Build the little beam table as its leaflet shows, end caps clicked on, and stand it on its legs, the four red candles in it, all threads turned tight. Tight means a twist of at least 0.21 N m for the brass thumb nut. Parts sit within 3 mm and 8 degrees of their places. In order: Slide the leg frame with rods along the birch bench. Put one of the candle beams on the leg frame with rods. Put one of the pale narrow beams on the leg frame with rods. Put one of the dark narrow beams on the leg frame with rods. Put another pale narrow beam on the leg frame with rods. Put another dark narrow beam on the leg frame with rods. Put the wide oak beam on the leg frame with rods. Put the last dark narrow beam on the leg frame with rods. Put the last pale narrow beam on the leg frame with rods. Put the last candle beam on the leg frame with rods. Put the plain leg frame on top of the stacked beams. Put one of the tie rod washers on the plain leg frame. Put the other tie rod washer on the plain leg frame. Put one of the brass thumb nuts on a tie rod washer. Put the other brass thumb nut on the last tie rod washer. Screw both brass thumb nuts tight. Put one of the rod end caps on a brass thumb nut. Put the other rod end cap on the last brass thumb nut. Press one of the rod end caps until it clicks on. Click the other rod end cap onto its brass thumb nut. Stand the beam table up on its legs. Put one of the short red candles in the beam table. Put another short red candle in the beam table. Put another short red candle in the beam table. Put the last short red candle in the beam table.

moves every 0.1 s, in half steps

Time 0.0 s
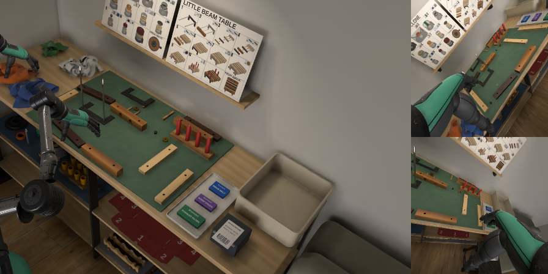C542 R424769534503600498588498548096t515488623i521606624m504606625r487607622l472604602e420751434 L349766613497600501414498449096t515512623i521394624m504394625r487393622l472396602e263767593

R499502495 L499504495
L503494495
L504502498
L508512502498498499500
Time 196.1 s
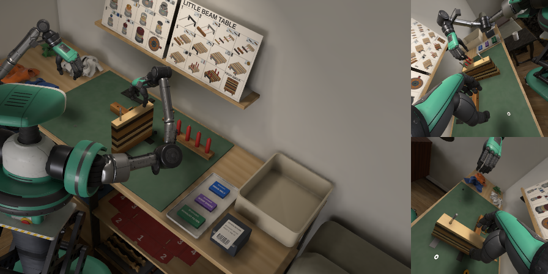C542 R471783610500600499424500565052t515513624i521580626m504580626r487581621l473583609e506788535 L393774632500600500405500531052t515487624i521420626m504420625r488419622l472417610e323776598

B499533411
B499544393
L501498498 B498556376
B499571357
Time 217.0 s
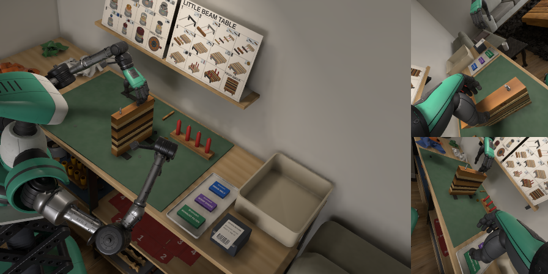C542 R500783518499600498502502600052t515513624i521580626m504580626r487581621l473583609e463788439 L463784614500600501424499565055t515490625i520415626m504425623r487423621l473418609e373783639

Lt500521499i495481499m502535460r502538468l505535486
Lt501519498i496483497m502523460r503532452l506542461
Li497491497m502510473r502516461l504527454
Lm501502486l501508468
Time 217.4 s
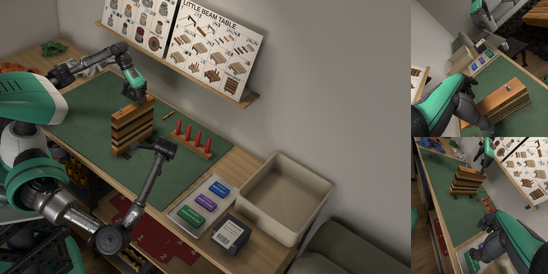C542 R500783518499600498502502600052t515513624i521580626m504580626r487581621l473583609e463788439 L463784614500600501424499565071t515511623i515395624m506456580r490460572l479462567e373783639

Lr500500495l500499487
Lt500501500m500500496r500499495l500499496
hold
hold
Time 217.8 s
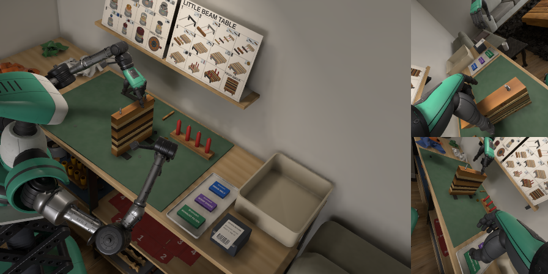C542 R500783518499600498502502600052t515513624i521580626m504580626r487581621l473583609e463788439 L463784614500600501424499565072t515512623i515395624m506457574r490459566l478461560e373783639

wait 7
L494500499t500498501i500502501
L486504508499496497500t500492502i500512502
L478508522498490499500t500487501i500517498
L463518550498478499500t499488500
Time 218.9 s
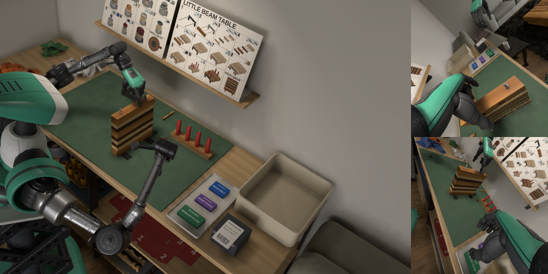C542 R500783518499600499502501600052t515513624i521580626m504580626r487581621l473583609e463788439 L461785616500600501422500563059t516505625i515406625m506457574r490459566l478461560e371784640

L456528574497466501500t500491498i500510490
L456540597497450501500t500492493i501511485
L465546607497440501500t500488486i501511487
L478552612497434501500t500489484i500503492e473508503
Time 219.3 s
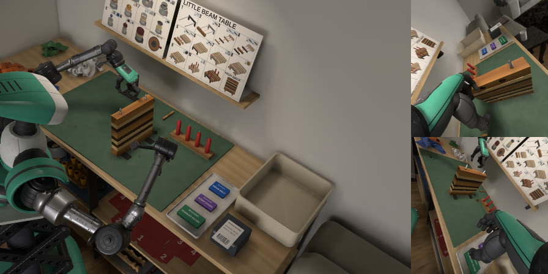C542 R500782518499600499502501600052t515513624i521580626m504580626r487581621l473583609e463788439 L454792633499600499407500536037t516491618i516422610m506457574r490459566l478461560e355786643

L487556613497432498500t501491489i500500499
L497560612497432498500t500494498i501506498m500500499r500500499l501500499
L501564608497432498500t500500499i500501500m500499500r500501500l501500500
L505570605497432498500t500498499i500502499m500500499
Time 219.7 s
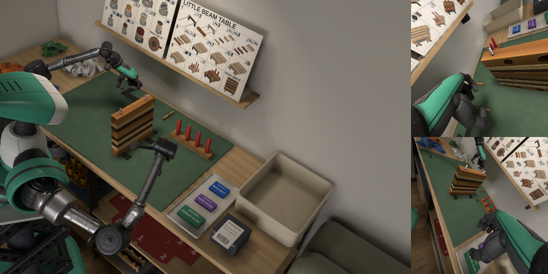C542 R500782518499600499502501600052t515513624i521580626m504580626r487581621l473583609e463788439 L454804655500600496400500490026t516482609i516426607m506456574r490460566l479461559e346786643

L507574602498434499500t501491496i501506498m500500498r500500498l500500498
L506578599499438497500t500499499i500499500m500500501r500499500l500501500
L507582595499442497500i500498500m500500501
L505588589499446497500t500505500i499496501r500500501l500500501
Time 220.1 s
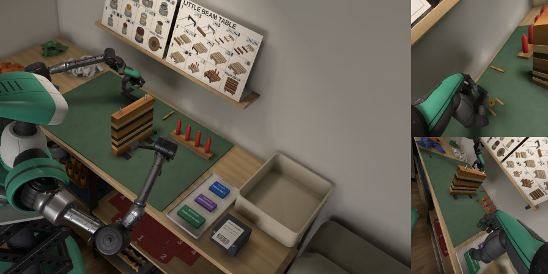C542 R500783518499600499502502600052t515513624i521580626m504580626r487581621l473583609e463788439 L456819675502600495414499450023t516479607i516426607m506456574r490459566l479461559e347789642

L504592584499452497500
L501594573499460497500
L500592563500466496500
L499580548500474496500e586530484
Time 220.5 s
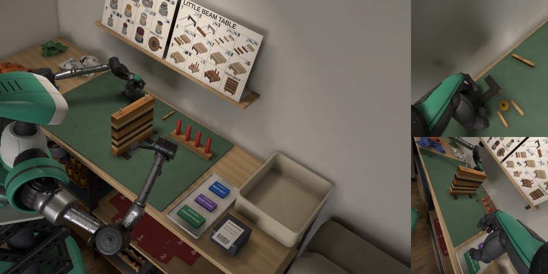C542 R500783518499600498502502600052t515513624i521580626m504580626r487581621l473583609e463788439 L457836691505600495431499427026t517482606i516425607m506456574r490460566l479461560e352795641

L497566536502482497500
L498544520501490498500
L500528504501496498500
L502510492
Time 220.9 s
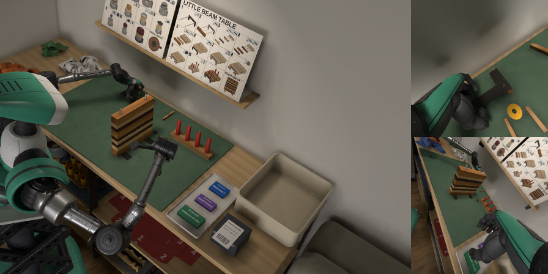C542 R500783518499600498502502600052t515513624i521580626m504580626r487581621l473583609e463788439 L456847699505600495440499420026t517482606i516425607m506456574r490460566l479461560e355797641

L505500484502502497500
hold
hold
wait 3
L508492482
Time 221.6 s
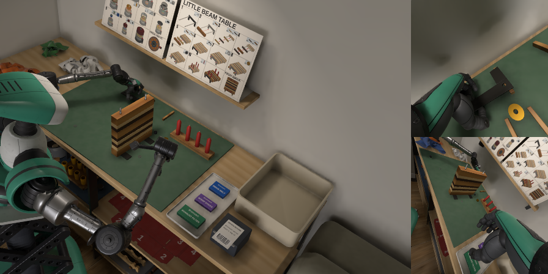C542 R500783518499600498502502600052t515513624i521580626m504580626r487581621l473583609e463788439 L456848699506600496440500420026t517482606i516425607m506456574r490460566l479461560e355797640

hold
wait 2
L505498484
L504506486500506496500
L504514486
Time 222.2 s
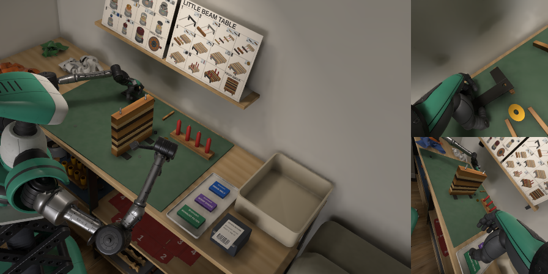C542 R500783518499600498502502600052t515513624i521580626m504580626r487581621l473583609e463788439 L456849700506600496440500420026t517482606i516425607m506456574r490460566l479461560e355798640

L505516484
L507516481
L508512479
L508508479
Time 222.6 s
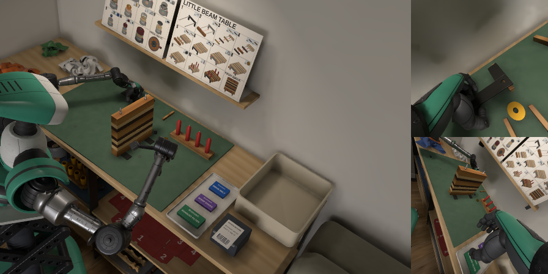C542 R500783518499600498502502600052t515513624i521580626m504580626r487581621l473583609e463788439 L455854700506600495440500420026t517482606i516425607m506456574r490460566l479461560e356799640

L508500482
L508496482
hold
hold
L508494479
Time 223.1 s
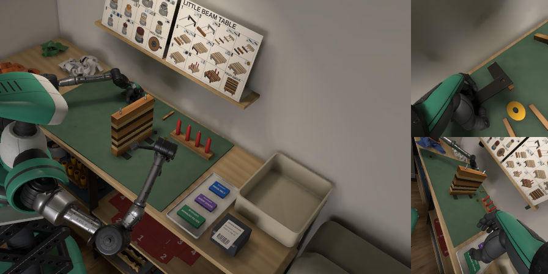C542 R500783518499600499502501600052t515513624i521580626m504580626r487581621l473583609e463788439 L455854700506600495440500420027t517482606i516425607m506456574r490460566l479461560e356800640

L508492479
L509488480t501500501
L508484482
L508482482t499500500
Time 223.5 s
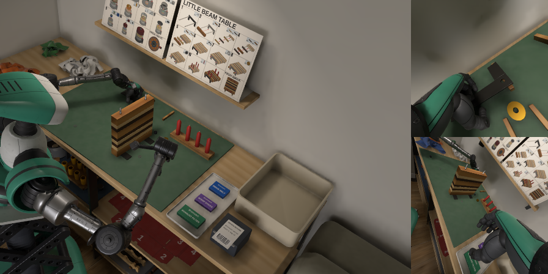C542 R500783518499600498502502600052t515513624i521580626m504580626r487581621l473583609e463788439 L455854700506600495440500420027t517482607i516425607m506456574r490460566l479461560e356799640

L507484481
L508488479
hold
hold
Lt501495500i501505500
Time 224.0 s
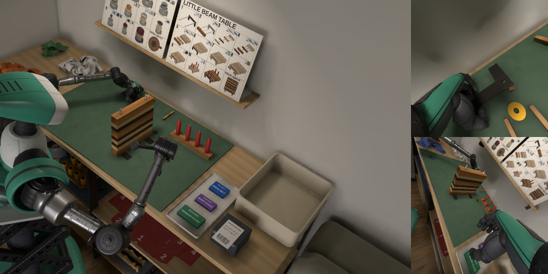C542 R500783518499600498502502600052t515513624i521580626m504580626r487581621l473583609e463788439 L455853700506600495440500420026t516482606i516425607m506456574r490460566l479461560e356799640

hold
Lt501496500i501505500
Li500505500
Lt500499500i500505500
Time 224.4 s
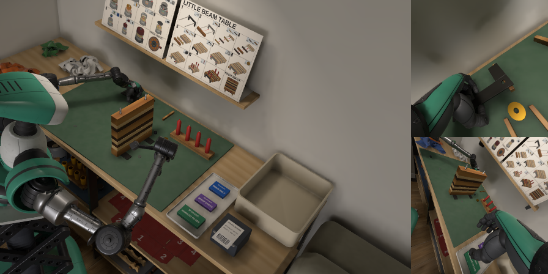C542 R500783518499600498502502600052t515513624i521580626m504580626r487581621l473583609e463788439 L455853700506600495440500420018t517477606i517432607m506456574r490460566l479461560e356799640

Lt500499500i500505500
Lt500497500i500505500
Lt501496500i500500501
Lt501496500i500499500
Lt500497499i501504498m500500499r500500499l500500499
Lt500493497i502510496m500500497r500500497l500500497
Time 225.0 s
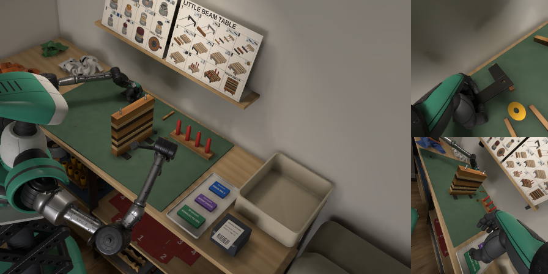C542 R500783518499600498502502600052t515513624i521580626m504580626r487581621l473583609e463788439 L455853700506600495440500420014t517474607i517434608m506456574r490460566l479461559e356799640

Lt500490496i502513494l501500497
Lm500500497r500500497
Lt501489496i502512495m500500497r500500497l501499498
Lt501489496m500500497l501500498
L507488481m500500497r500500497l500500498
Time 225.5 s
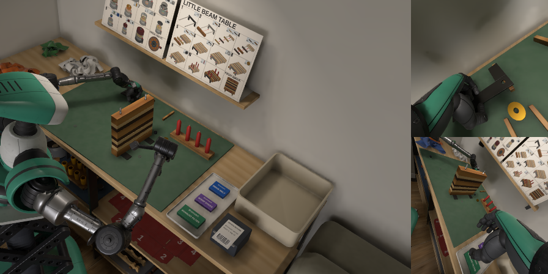C542 R500783518499600498502502600052t515513624i521580626m504580626r487581621l473583609e463788439 L455853700506600495440500420012t517472606i518436608m506456569r490460561l479460555e356799640

L507484481m500500497r500500497l500500498
L508478482
L508468482m500500497r500499497l500499498
L506458482
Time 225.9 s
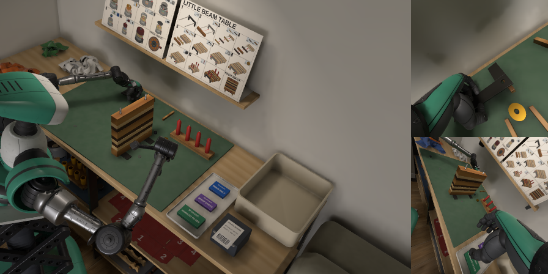C542 R500783519499600498502502600052t515513624i521580626m504580626r487581621l473583609e463788439 L455851700506600495440500420011t517472607i518436608m506456566r490460558l479460553e355798640

L503454483
L503458483m500499498r499499499l500499499
L506470482
hold
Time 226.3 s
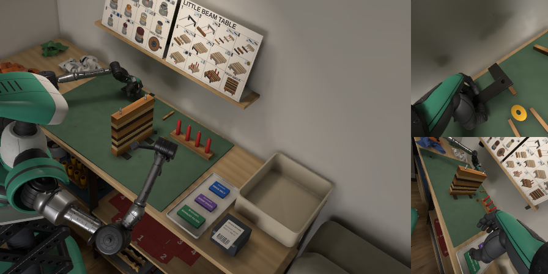C542 R500783518499600498502502600052t515513624i521580626m504580626r487581621l473583609e463788439 L455845700506600495440500420012t517472607i518436608m506455563r490458557l478459552e355797641

Lr500498499l500499499
hold
hold
L499480478
L494466471501502498500
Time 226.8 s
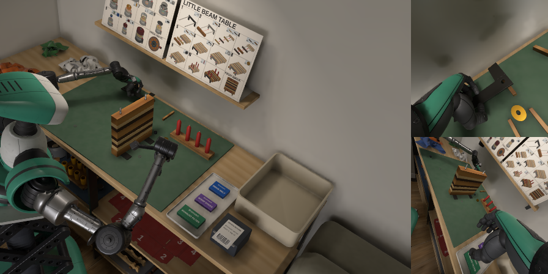C542 R500783519499600498502502600052t515513624i521580626m504580626r487581621l473583609e463788439 L455844699506600495440500420012t517472607i518436608m506455563r490457556l478458551e354796641

L487442462
L484426453
L483416446501512498500
L485414440502526501500e527482502
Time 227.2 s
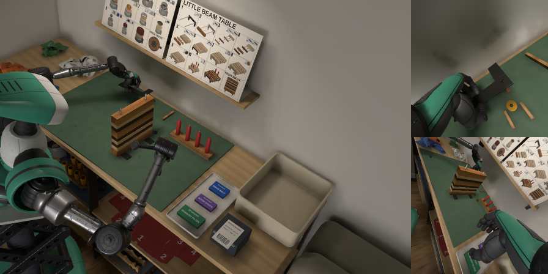C542 R500783518499600498502502600052t515513624i521580626m504580626r487581621l473583609e463788439 L453832692506600496438500421012t517472607i518436608m506455563r490457556l478458551e348793642

L488414437502536501500
L490414438502540501500
L492418439500544500500
L493420438500548500500
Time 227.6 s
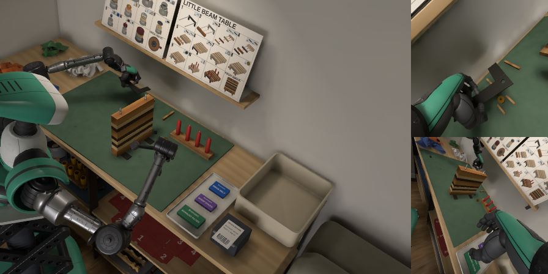C542 R500783518499600498502502600052t515513624i521580626m504580626r487581621l473583609e463788439 L452816680503600496420500440012t517472607i518436608m506455563r490457556l478458551e344787643

L495422434502552501500
L499424432502554501500
L500426430503556499500
L503428428503558499500
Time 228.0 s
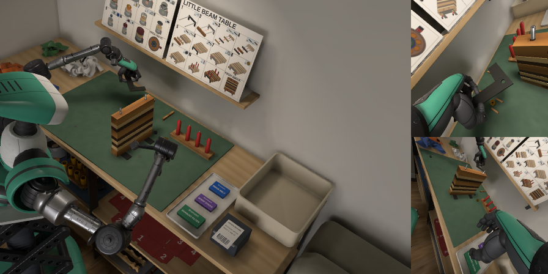C542 R500783518499600498502502600052t515513624i521580626m504580626r487581621l473583609e463788439 L452801667500600497404499473012t517472607i518435608m506455563r490457556l478458551e346785643

L505430424503558499500
L507436421503560499500
L509442417503560499500
L513446415501558498500
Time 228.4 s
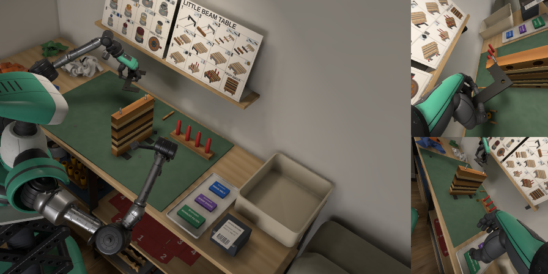C542 R500783518499600498502502600052t515513624i521580626m504580626r487581621l473583609e463788439 L454789652499600500401499513012t517472607i518435608m506455563r490457556l478458551e354783643

L517452412501556498500e603484482
L521460410501554498500
L523470407503550499500
L526480404501544498500
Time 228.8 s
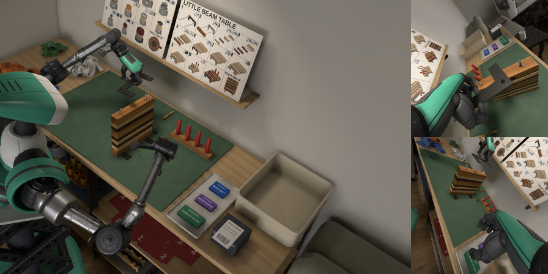C542 R500783518499600498502502600052t515513624i521580626m504580626r487581621l473583609e463788439 L459781635499600502413498549012t517472607i518435608m506455563r490457556l478458551e366781641

L530492406501532498500
L532504410499520497500
L533514417
L531520428
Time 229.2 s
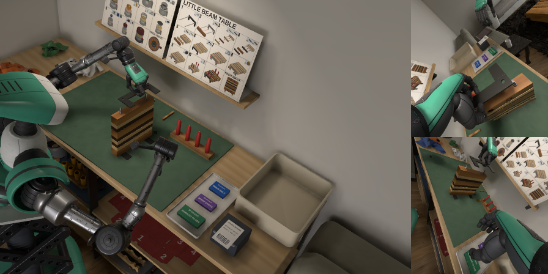C542 R500783518499600498502502600052t515513624i521580626m504580626r487581621l473583609e463788439 L466781617500600503422498562012t517472607i518435608m506455563r490457556l478458551e376782638

L522520448498500499500
L510514467
L502506485
hold
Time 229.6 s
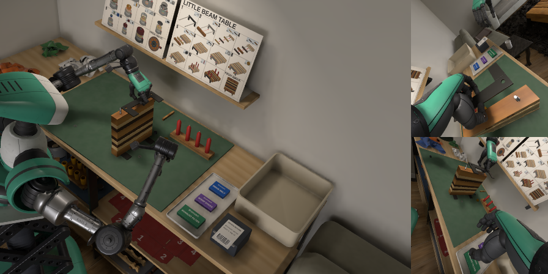C542 R500783518499600498502502600052t515513624i521580626m504580626r487581621l473583609e463788439 L470785610500600503422498562012t517472607i518435608m506455563r490457556l478458551e380783636

hold
hold
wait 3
L494496499
hold
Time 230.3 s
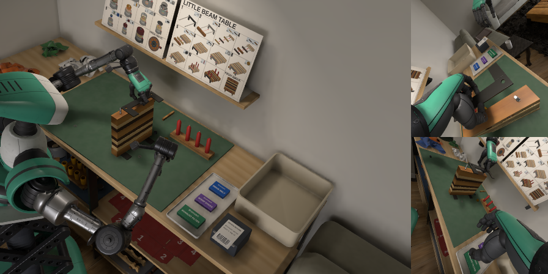C542 R500783518499600498502502600052t515513624i521580626m504580626r487581621l473583609e463788439 L469785610500600503422498562012t517472607i518435608m506455563r490457556l478458551e380783636

hold
L495498497
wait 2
L494498499
L490498501
L485500505500500500500e519494491
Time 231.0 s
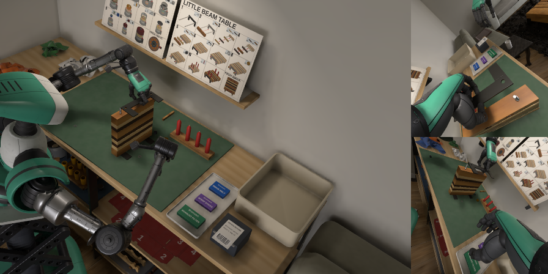C542 R500783518499600498502502600052t515513624i521580626m504580626r487581621l473583609e463788439 L469785610500600503422498562012t517472607i518435608m506455563r490457556l478458551e379784636

L481500509
L478502513503500499500
L476502514
L477502512
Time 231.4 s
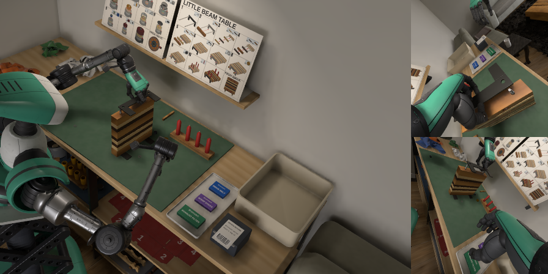C542 R500783518499600498502502600052t515513624i521580626m504580626r487581621l473583609e463788439 L466786612500600505422497562012t517472607i518435608m506455563r490457556l478458551e375783638

L479502511500502500500
L483500509
L488500505i502513493
hold
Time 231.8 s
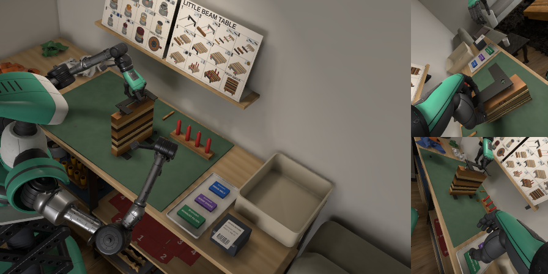C542 R500783518499600498502502600052t515513624i521580626m504580626r487581621l473583609e463788439 L463786615500600505423497563012t517472607i517435608m506455563r490457556l478458551e373784639

L494498499
hold
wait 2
L497500498498500499500
L497504498497500498500
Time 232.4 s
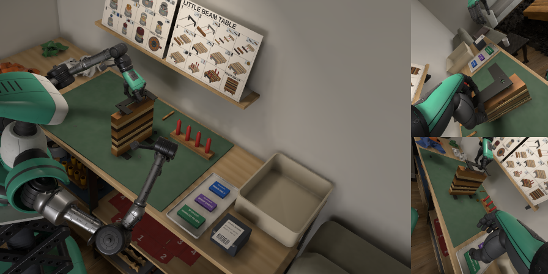C542 R500783518499600498502502600052t515513624i521580626m504580626r487581621l473583609e463788439 L463787615499600505423497563012t517472607i517436608m506455563r490457556l478458551e372784639

L496508500
L496510500497500498500
L496512500
L497510498
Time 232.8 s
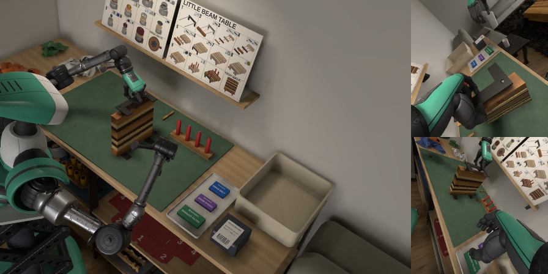C542 R500783518499600498502502600052t515513624i521580626m504580626r487581621l473583609e463788439 L463789615500600503423498563012t517472607i517436608m506455563r490457556l478458551e371786639

L497506498
L497502498
L495500497
hold
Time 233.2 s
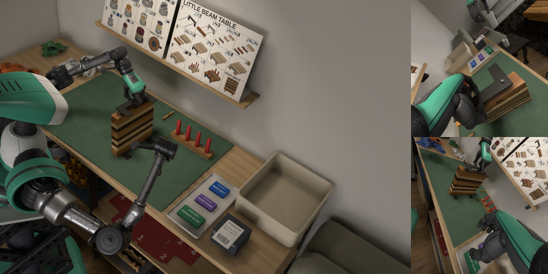C542 R500783518499600498502502600052t515513624i521580626m504580626r487581621l473583609e463788439 L463790615500600503423498563012t517472607i517436608m506455563r490457556l478458551e371786639

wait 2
L497500498
L497504498
L496510500
L496514500
